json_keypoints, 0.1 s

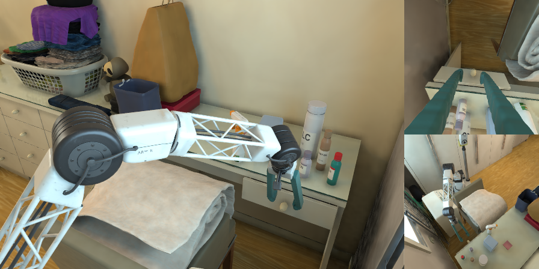R 1141 -165 132, 46 18 -87, -37 93 0, 70. Camera 319 -671 957, 54 67 -51, 77 -63 0
{"arm": {"points": [1085.8, -187.1, 236.3, 1157.5, -207.4, 131.9, 1124.5, -123.2, 132.0]}}

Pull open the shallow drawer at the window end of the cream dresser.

{"arm": {"points": [1087.6, -184.8, 230.9, 1156.3, -196.8, 126.8, 1129.8, -129.4, 126.7]}}
